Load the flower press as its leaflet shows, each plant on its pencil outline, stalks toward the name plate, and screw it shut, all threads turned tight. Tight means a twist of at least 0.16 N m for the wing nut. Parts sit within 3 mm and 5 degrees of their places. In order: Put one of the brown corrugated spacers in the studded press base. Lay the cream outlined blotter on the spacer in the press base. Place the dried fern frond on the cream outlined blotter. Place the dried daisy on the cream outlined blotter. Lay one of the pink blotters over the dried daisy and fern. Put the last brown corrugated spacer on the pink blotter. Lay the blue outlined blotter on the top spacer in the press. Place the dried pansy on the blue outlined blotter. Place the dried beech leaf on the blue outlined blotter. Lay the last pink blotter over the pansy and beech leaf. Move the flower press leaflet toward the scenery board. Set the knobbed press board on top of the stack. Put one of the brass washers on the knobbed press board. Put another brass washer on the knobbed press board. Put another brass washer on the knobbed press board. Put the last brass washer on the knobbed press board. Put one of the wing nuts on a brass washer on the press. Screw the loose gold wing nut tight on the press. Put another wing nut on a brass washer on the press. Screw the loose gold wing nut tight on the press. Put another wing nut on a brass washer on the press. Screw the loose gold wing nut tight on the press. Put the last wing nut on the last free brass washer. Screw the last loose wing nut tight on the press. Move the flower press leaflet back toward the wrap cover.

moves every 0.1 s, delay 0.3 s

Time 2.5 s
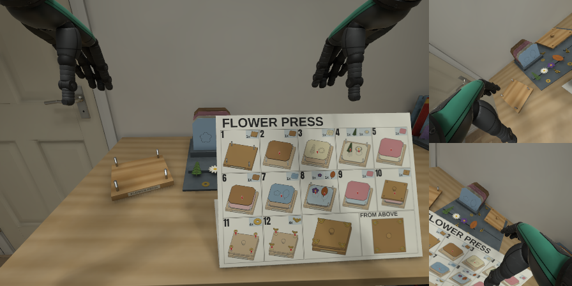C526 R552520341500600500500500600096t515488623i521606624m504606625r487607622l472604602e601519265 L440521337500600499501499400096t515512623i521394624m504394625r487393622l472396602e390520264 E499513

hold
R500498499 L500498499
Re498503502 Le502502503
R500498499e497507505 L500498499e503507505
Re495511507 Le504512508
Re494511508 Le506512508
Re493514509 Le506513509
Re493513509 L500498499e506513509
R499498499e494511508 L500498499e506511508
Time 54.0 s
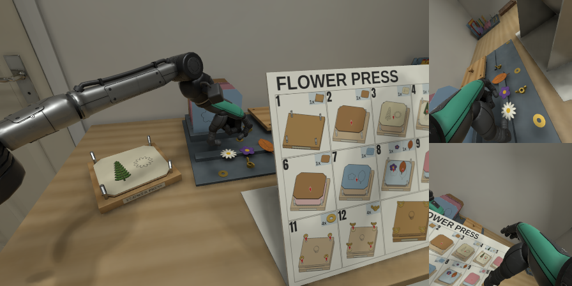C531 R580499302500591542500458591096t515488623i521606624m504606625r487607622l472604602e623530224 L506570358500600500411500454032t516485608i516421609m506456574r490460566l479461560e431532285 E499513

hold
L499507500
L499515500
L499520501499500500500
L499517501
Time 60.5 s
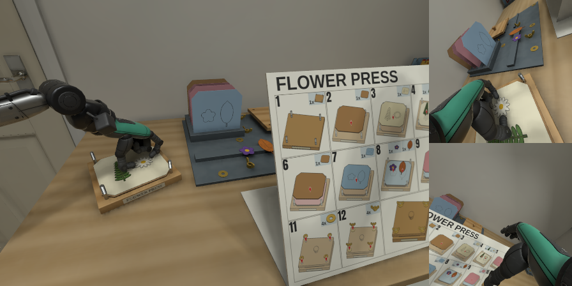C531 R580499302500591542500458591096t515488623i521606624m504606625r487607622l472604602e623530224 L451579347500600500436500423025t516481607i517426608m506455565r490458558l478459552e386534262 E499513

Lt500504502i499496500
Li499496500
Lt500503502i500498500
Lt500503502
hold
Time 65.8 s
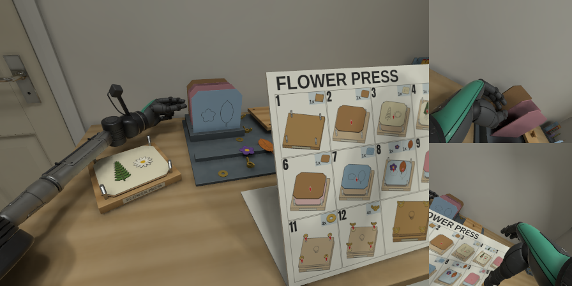C531 R580499302500591542500458591096t515488623i521606624m504606625r487607622l472604602e623530224 L470560401596500528528500404003t515463623i523444625m506444624r490460564l479461558e422562281 E499513

Lr500500502l500500502
L499498500
hold
hold
hold
L508501500500499500500
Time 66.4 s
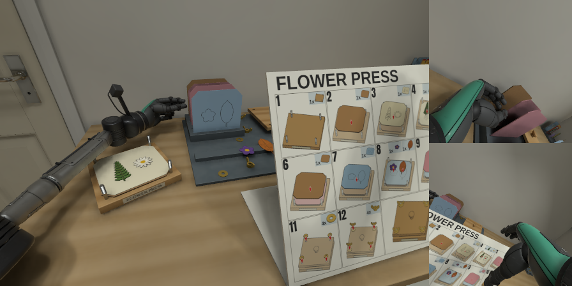C531 R580499302500591542500458591096t515488623i521606624m504606625r487607622l472604602e623530224 L470560402596500528528500404007t515464624i523442625m506442625r490460566l479461560e422562281 E499513

L515502500
L519502501500499500500
L515500502
L509499501
hold
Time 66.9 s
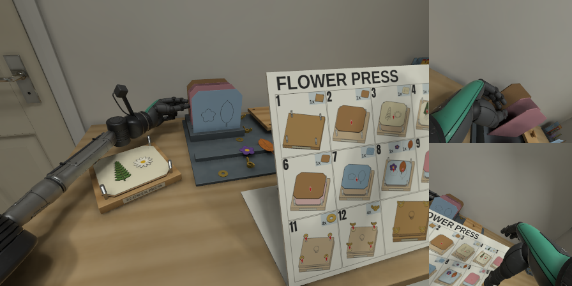C531 R580499302500591542500458591096t515488623i521606624m504606625r487607622l472604602e623530224 L474561402596500529529500404007t515464624i523442625m506442625r490460566l479461560e424562281 E499513

hold
hold
L500500500
hold
hold
Lt500495500i500504500m500505500
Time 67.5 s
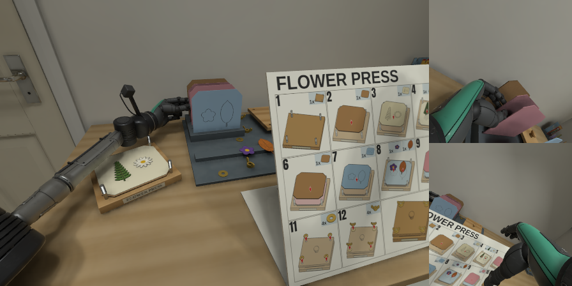C531 R580499302500591542500458591096t515488623i521606624m504606625r487607622l472604602e623530224 L477561402596500529529500404007t515464624i523442625m506442625r490460566l479461560e425562282 E499513

hold
Lm500505500
Lt500495500i500504500m500504500
L500494500t500501500i500504501m500500499
L500484500t500498499i500502500m500502499
L497475499t501490496i499502498m500505497r500499499l500500499
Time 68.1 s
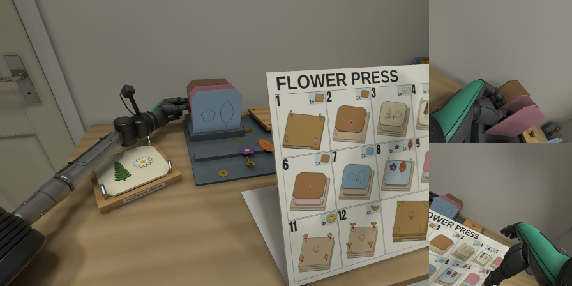C531 R580499302500591542500458591096t515488623i521606624m504606625r487607622l472604602e623530224 L477561402596500529529500404000t515461625i523446625m506446626r490460566l479461560e425562282 E499513

L493472497t502482493i498505496m499508496r500500497l501500497
L481477495t502478491i498507495m499510495
L467482492t502480492r500500497
L454487489i498509496r500500497l501500497e466494488
L447488488r500500497e465494486
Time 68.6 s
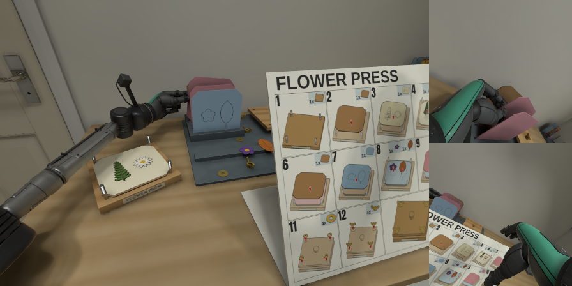C531 R580499302500591542500458591096t515488623i521606624m504606625r487607622l472604602e623530224 L475552402596500529529500404000t515459624i523447625m506448625r490460564l479461558e420558281 E499513

L445488487r500500497
L445489487r500500497l500500498
L450489483497500499500
L458493476491498497500r500499497l500500498
L472497468483496495500
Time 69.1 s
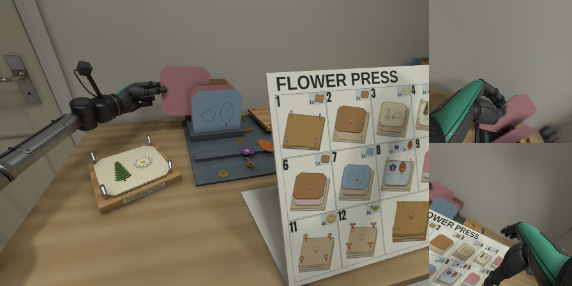C531 R580499302500591542500458591096t515488623i521606624m504606625r487607622l472604602e623530224 L451545397595500530530500405000t515458624i523446625m506448625r491460560l480461555e404556275 E499513

L486502462476494492500
L495506459472492491500r499499499l500499499e459457459
L497509458470492490500e469456463
L496509459470492490500
L496509459470492490500t502482493r500498499l500499499
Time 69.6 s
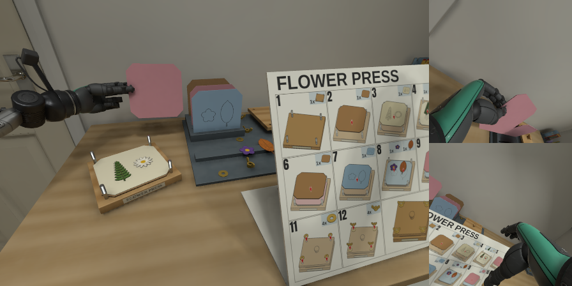C531 R580499302500591542500458591096t515488623i521606624m504606625r487607622l472604602e623530224 L436544383593501536535473410000t515458624i523446625m506448625r491460557l479461552e383545258 E499513

L497508459470492490500
L497507459470492491500
L497507460470492491500
L497506460470492491500
L497506461471492490500
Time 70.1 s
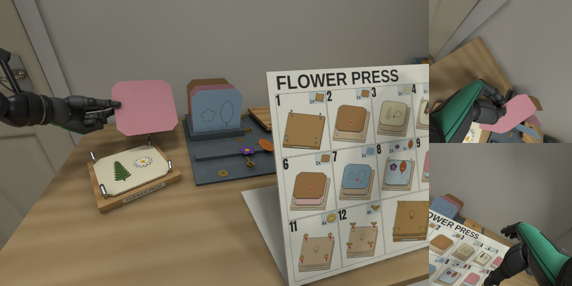C531 R580499301500591542500458591096t515488623i521606624m504606625r487607622l472604602e623530224 L433549363587506549538428442000t515458624i523446625m506448625r490457556l478459551e374534243 E499513

L498506461471492490500
L498506464473493491500
L498505469476495492500
L498507477482497494500
L499511485488498496500
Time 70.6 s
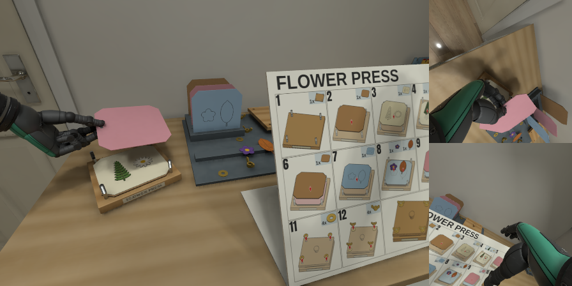C531 R580499301500591542500458591096t515488623i521606624m504606625r487607622l472604602e623530224 L431553343581519556529405491000t515458624i523446625m506448625r490457556l478459551e371534235 E499513

L500511493494499498500
L501506497
hold
hold
hold
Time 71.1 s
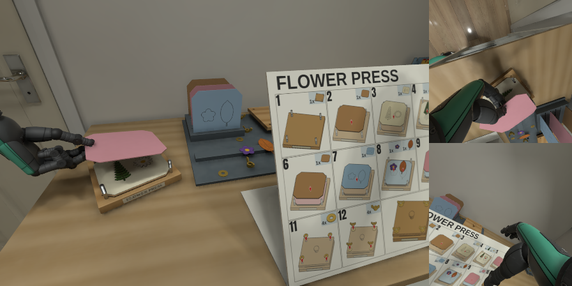C531 R580499301500591542500458591096t515488623i521606624m504606625r487607622l472604602e623530224 L430558334579525556521403514000t515458624i523446625m506448625r490457556l478459551e370535232 E499513

L501505500503498503500
L502512500505497505500
L502517499505497504500
L501519499504498502500
L500520500
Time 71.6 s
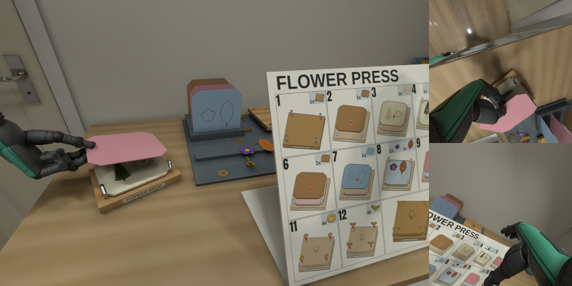C531 R580499301500591542500458591096t515488623i521606624m504606625r487607622l472604602e623530224 L430560334577526558524404512000t515458624i523446625m506448625r490457556l478459551e370535231 E499513

L499519500501499501500
L499512500
hold
hold
hold
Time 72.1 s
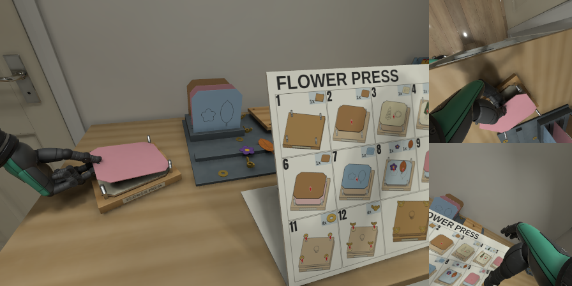C531 R580499301500591542500458591096t515488623i521606624m504606625r487607622l472604602e623530224 L431569334575526561526404509000t515458624i523446625m506448625r490457556l478459551e369537229 E499513

Lt500491497i499505498m500505498
Lt500499500i500501500m500501500
Lt500501500i500499500m500499500
Lt500501500i500498500m500498500
Lt500502499i500498499m500498499
Lt500502500i500497500m500497500
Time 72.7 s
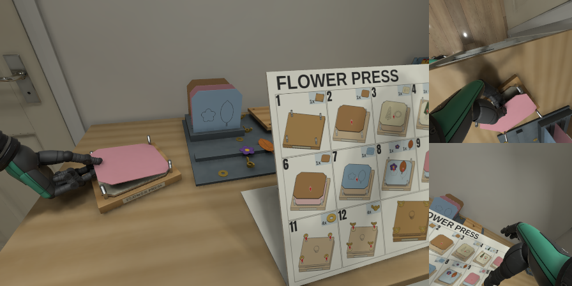C531 R580499301500591542500458591096t515488623i521606624m504606625r487607622l472604602e623530224 L430570334575526561526404509000t515460625i523445625m507447626r490457556l478459551e369537229 E499513

Lt500503500
Lm500497500r500501502l500501501
L499500498t500502500i501500500r500503503l500502505
L496501496r500502506
L493501495t500501500
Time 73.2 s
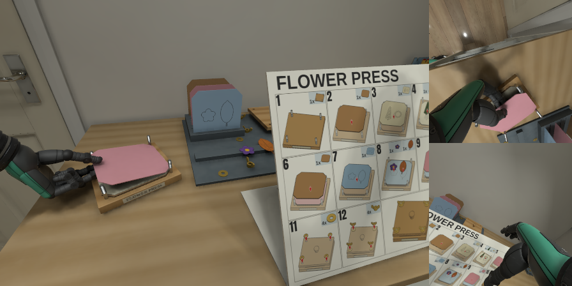C531 R580499301500591542500458591096t515488623i521606624m504606625r487607622l472604602e623530224 L430569334575526561526404509006t515463624i523442625m507443626r490458556l478459551e369537229 E499513

L492501494l501500502
L491500494i499500500r500500502
L491498493
L490492493l500500501
L489483492r500500502l500500502
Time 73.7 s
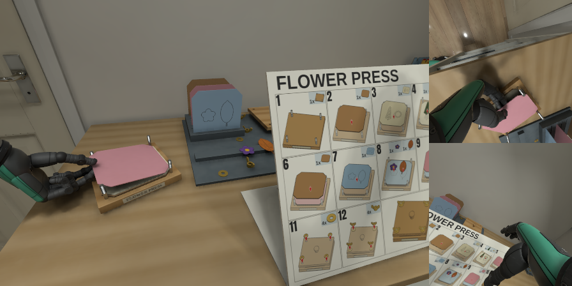C531 R580499301500591542500458591096t515488623i521606624m504606625r487607622l472604602e623530224 L427570332575526561526404509007t515464624i524442625m507442625r490460562l479461556e368538226 E499513

L490477493
L493475495r500500502
L497480497l500500501
L500489499r500500501
L500497500
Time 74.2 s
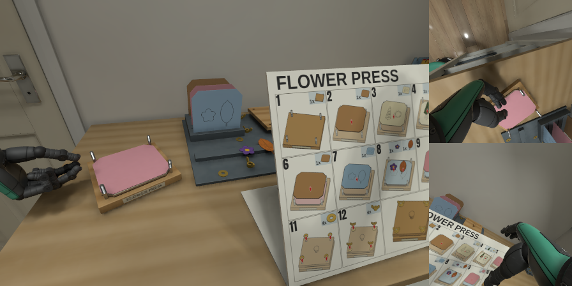C531 R580499301500591542500458591096t515488623i521606624m504606625r487607622l472604602e623530224 L422562329575526561526404509007t515464624i523442625m507442625r490460565l479461559e368539222 E499513

hold
hold
B501499500
B506495500
B514487500
B524478501
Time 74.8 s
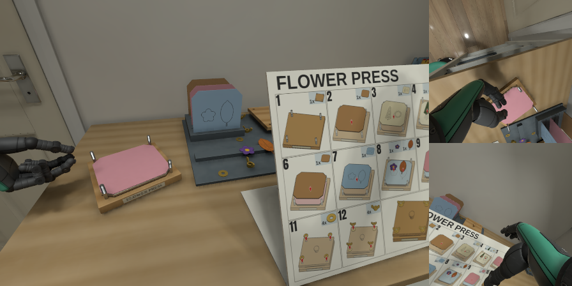C531 R580499301500591542500458591096t515488623i521606624m504606625r487607622l472604602e623530224 L422559328575526561526404509007t515464624i523442625m507442625r490460566l478461559e368538223 E499513

B530471501
B532469501
B528472500
B521480500
B511490500
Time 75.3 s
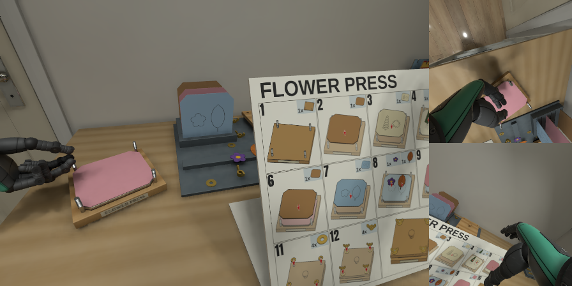C532 R580499302500591542500458591096t515488623i521606624m504606625r487607622l472604602e623530224 L422560328575526561526404509007t515464624i523442625m507442625r490460566l478461559e367538222 E499513

hold
hold
hold
hold
hold
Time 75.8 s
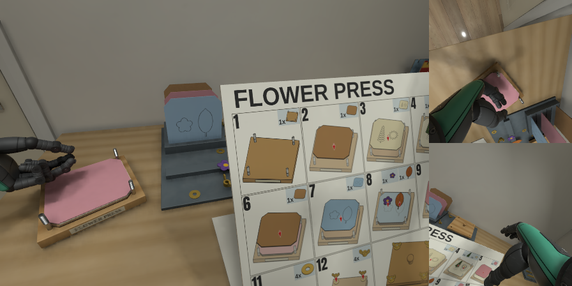C531 R580499301500591542500458591096t515488623i521606624m504606625r487607622l472604602e623530225 L422559328575526561526404509007t515464624i523442625m507442625r490460566l478461559e368538223 E499513

hold
hold
hold
hold
L504499510506501503500t500502500i501499500m500499500
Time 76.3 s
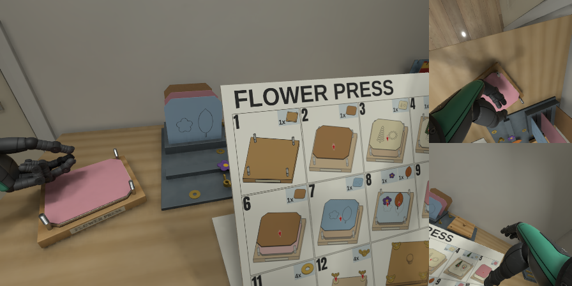C531 R580499301500591542500458591096t515488623i521606624m504606625r487607622l472604602e623530224 L422559328575526561526404509007t515464624i523442625m507442625r490460566l478461559e368538222 E499513

L507498521512503506500
L511498532518505509500
L513497540523506511500
L515497545526506512500
L516496548528507513500
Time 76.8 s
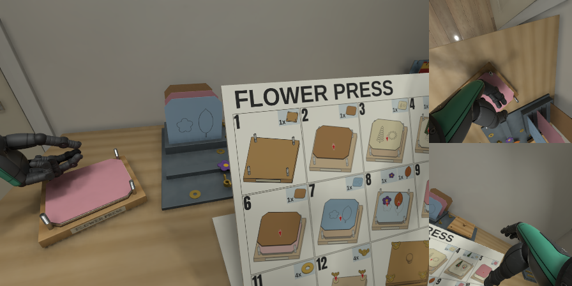C531 R580499301500591542500458591096t515488623i521606624m504606625r487607622l472604602e623530224 L425559336576523561533406494010t515466624i524441625m507441625r490460566l478461559e368537226 E499513

L516496549529507513500
L516496550529506514500e512499533
L516496550529506513500e514499534
L516495550530506513500e518502538
L516496550529506513500
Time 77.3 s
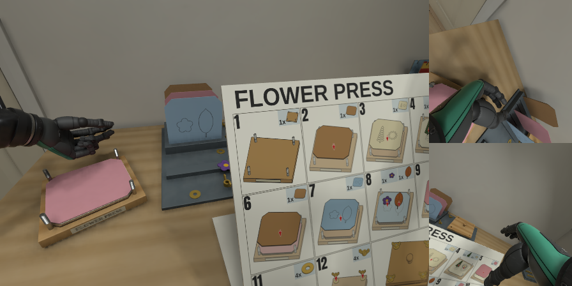C531 R580499302500591542500458591096t515488623i521606624m504606625r487607622l472604602e623530224 L433557359580511559548428450010t515466624i524441625m507441625r490460566l478461559e373537241 E499513

L516494550529507513500
L515494549529507513500
L515496547527506513500
L517503541522504510500
L520509532517502507500
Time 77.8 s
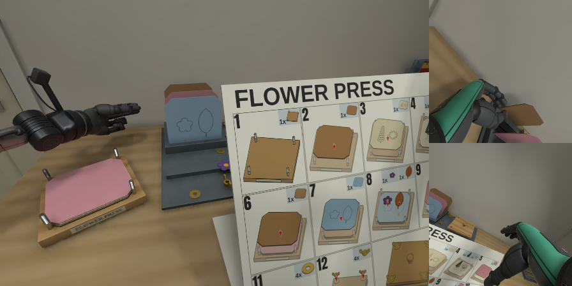C531 R580499301500591542500458591096t515488623i521606624m504606625r487607622l472604602e623530224 L441554384586502551550474418010t515466624i524441625m507441625r490460566l478461559e384541260 E499513

L519516520
L516515510504499501500
L509509503
hold
hold
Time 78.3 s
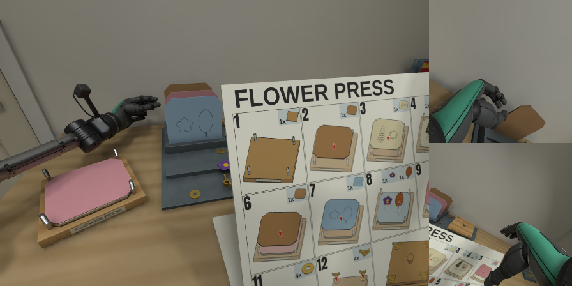C531 R580499301500591542500458591096t515488623i521606624m504606625r487607622l472604602e623530224 L451559397588500547547500412010t515466624i524441625m507441625r490460566l478461559e399554272 E499513

hold
hold
L507501501
L514501502
L517501503
L514500503
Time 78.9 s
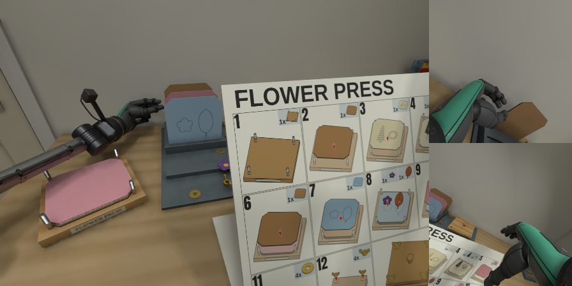C531 R580499301500591542500458591096t515488623i521606624m504606625r487607622l472604602e623530224 L452560397588500548548500412010t515466624i524441625m507441625r490460566l478461559e400556272 E499513

L508500502
hold
L502501500499500501500
hold
hold
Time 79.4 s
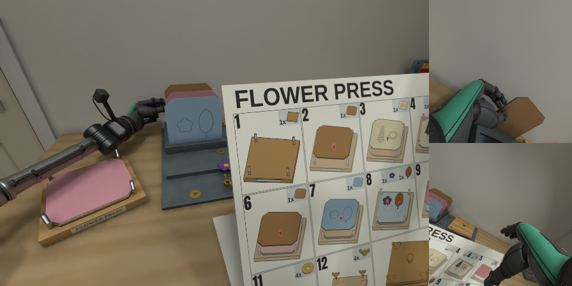C531 R580499301500591542500458591096t515488623i521606624m504606625r487607622l472604602e623530225 L458560399588500548548500412010t515466624i524441625m507441625r490460566l478461559e404558274 E499513

L501500499
hold
hold
hold
Lt500495500i500504500m500505500
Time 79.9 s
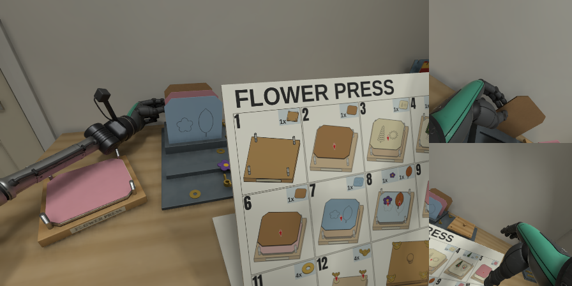C531 R580499301500591542500458591096t515488623i521606624m504606625r487607622l472604602e623530224 L458561398588501548548500412010t515466624i524441625m507441625r490460566l478461559e403558274 E499513

hold
Lt500495500i499504500m500505500
Lt500496500i499505500m500505500
Lt500501500
Lt500498499i500501500m499501499
Lt501490496i499502498m499504497r500500499l501500499
Lt502482493i499505497m499506496r500500497l501500497
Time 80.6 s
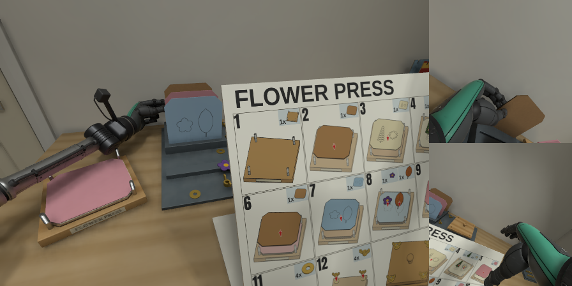C531 R580499301500591542500458591096t515488623i521606624m504606625r487607622l472604602e623530224 L458561398588501548548500412001t515462625i524446626m507446626r490460566l478461559e403558274 E499513

Lt502479492i498508496m499509495
Lt502481493r500500497
L500493500t502482493r500500497l501499498
L500483500m500510495l501499498
L497473499r500500497l500499498
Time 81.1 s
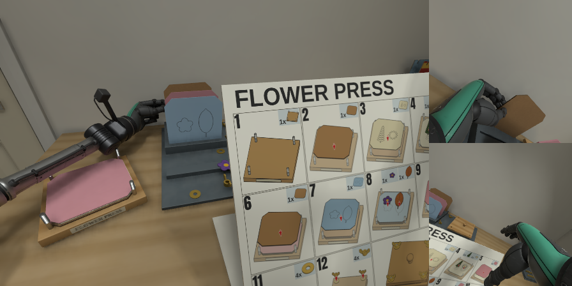C531 R580499301500591542500458591096t515488623i521606624m504606625r487607622l472604602e623530224 L458561398588501548548500412000t515459623i523446625m506447625r490460563l479461557e403558274 E499513

L491471497r500500497l500500498
L478476495
L462483492r499499498l500499498
L450487489
L444488487
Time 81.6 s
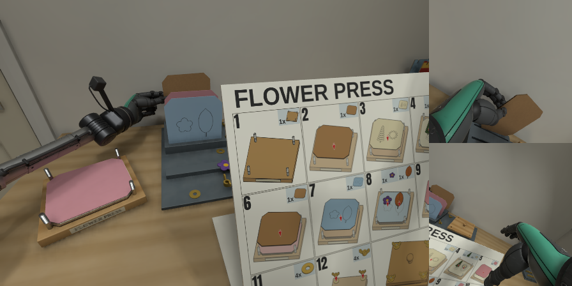C531 R580499301500591542500458591096t515488623i521606624m504606625r487607622l472604602e623530224 L456551398588501548548500412000t515459624i523446625m508447625r491460559l479460554e399550273 E499513

L445487487r500499499l500499499
L447488488
L454490490
L464493492r500499499l500500499
L478495495
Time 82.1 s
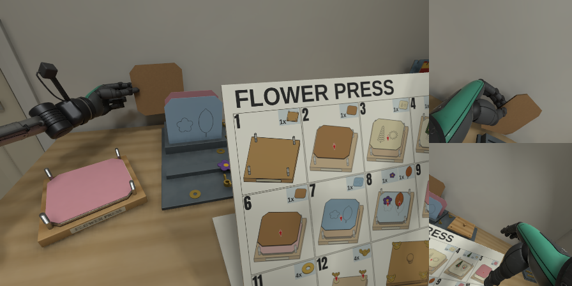C531 R580499301500591542500458591096t515488623i521606624m504606625r487607622l472604602e623530224 L431545393587500549549500413000t515459624i523446625m508447625r490459557l478459552e389537265 E499513

L490497497
hold
hold
hold
B500501501
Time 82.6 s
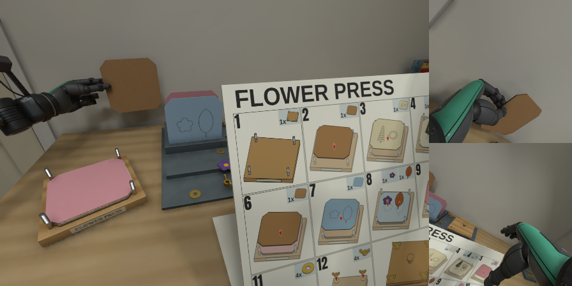C531 R580499301500591542500458591096t515488623i521606624m504606625r487607622l472604602e623530224 L418542390588501548548500412000t516459624i523446625m508447625r490458556l478458551e386534262 E499513

B500506511
B501515528
B501525547
B501531558
B500532559
B500528550
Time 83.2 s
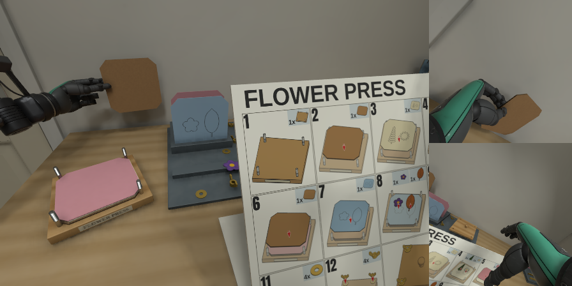C531 R580499301500591542500458591096t515488623i521606624m504606625r487607622l472604602e619530227 L418541390588501548548500412000t516459624i523446625m508447625r490458556l478458551e382534260 E499513

B500518533
L505497499
hold
hold
hold
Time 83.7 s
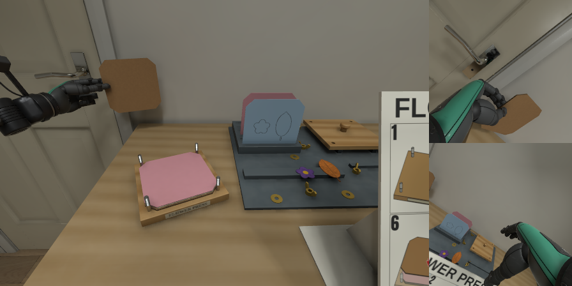C531 R580498301501591542499458591096t515488623i521606624m504606625r487607622l472604602e624530225 L418542390588500548548500412000t516459624i523446625m508447625r490458556l478458551e387534262 E499513

hold
hold
hold
hold
hold
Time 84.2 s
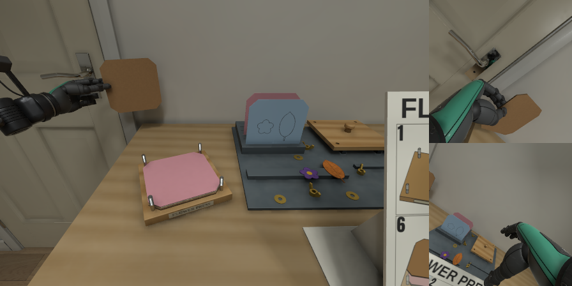C531 R580499301500591542500458591096t515488623i521606624m504606625r487607622l472604602e623530224 L418542390588500548548500412000t516459624i523446625m508447625r490458556l478458551e386534262 E499513

hold
L509499489497500499500
L519498477493500498500
L530497464490499496500t500483493r500499500
L537497456487499496500
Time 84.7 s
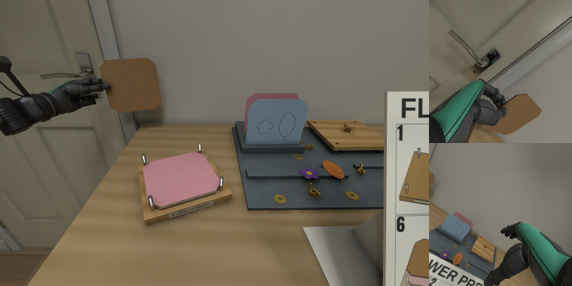C531 R580499301500591542500458591096t515488623i521606624m504606625r487607622l472604602e623530224 L418542390588501548548500412000t516459624i523446625m508447625r490458556l478458551e385533261 E499513

L543498450484499495500
L544499447482499494500e486484468
L545502446480499493500e487499473
L546504445478500493500
L546503445476500492500
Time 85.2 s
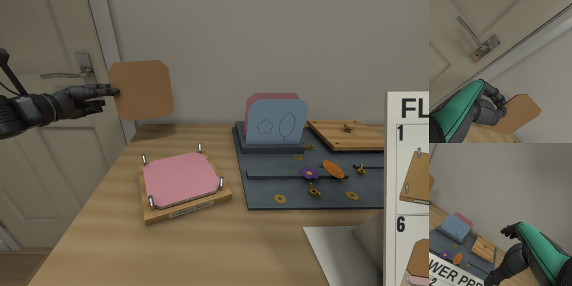C531 R580499301500591542500458591096t515488623i521606624m504606625r487607622l472604602e623530224 L435541370586504550550478416000t515460624i523446625m508447625r490457556l478458551e376526245 E499513

L544504445473500491500
L539507448470499490500
L533509453469499490500t501483493i499507497e503488499
L524512463468499489500
L515513472468499489500
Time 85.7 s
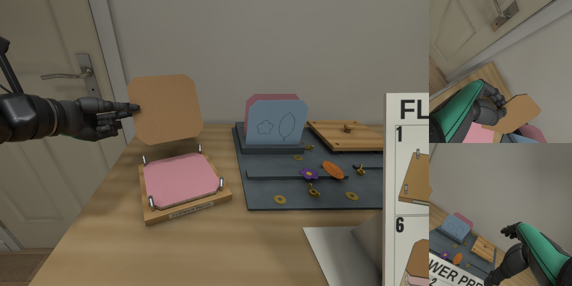C531 R580499302500591542500458591096t515488623i521606624m504606625r487607622l472604602e623530224 L456543343586512549546440434000t515460624i523446625m508447625r490457556l478458551e373527238 E499513

L504515483468499489500
L495516492468499489500
L487517501471499490500
L484516507476499491500
L486518508484499494500i498507498m497510495
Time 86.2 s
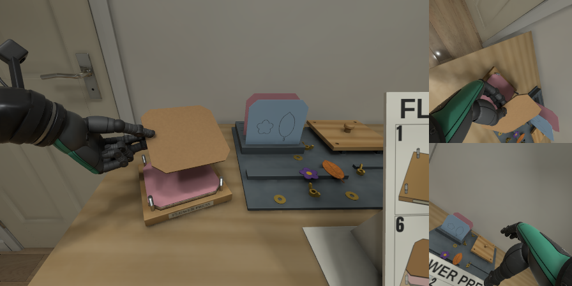C531 R580499301500591542500458591096t515488623i521606624m504606625r487607622l472604602e623530224 L464550327588521543533408478000t515460624i524446625m508447625r490457556l478458551e374524239 E499513

L491518505490499497500
L496513502
hold
Li499508497m501508496
hold
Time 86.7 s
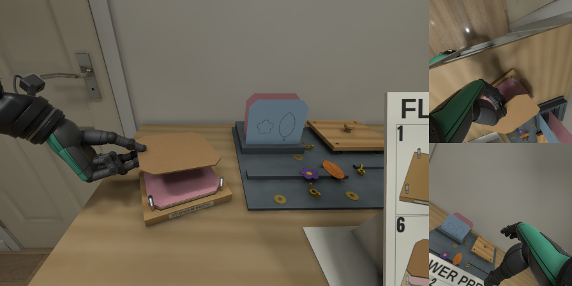C531 R580499301500591542500458591096t515488623i521606624m504606625r487607622l472604602e623530224 L458559329589524538522403509000t515460624i523446625m505448625r490457556l478458551e375526242 E499513

hold
L502504500503501503500
L504509501505501505500e502494501
L505515500505501505500e502496502
L503517500503500504500
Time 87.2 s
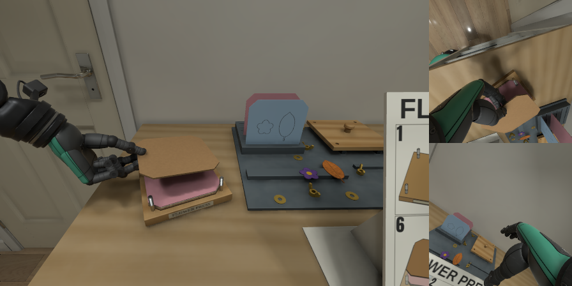C531 R580499301500591542500458591096t515488623i521606624m504606625r487607622l472604602e623530224 L458559329589524538523403509000t515460624i524447625m507447625r490457556l478458551e375526242 E499513

L501519500
L500517500
L500511500
L500505500
Li498507497m499509495
